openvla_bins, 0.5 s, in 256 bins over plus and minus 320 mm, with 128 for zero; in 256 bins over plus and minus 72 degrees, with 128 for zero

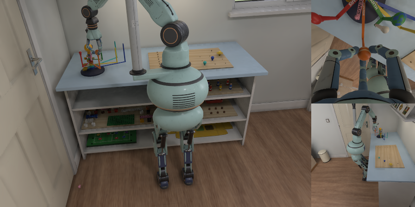R -375 -331 1599, 5 84 54, 99 -13 11, 27, tips 0 -19 145, 20 12 145, -19 10 145. Base. Camera 1536, -5 -84 -54

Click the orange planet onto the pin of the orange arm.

128 128 128 128 128 128 71 128 115 134 143 137 137 113 136 137 128 128 128
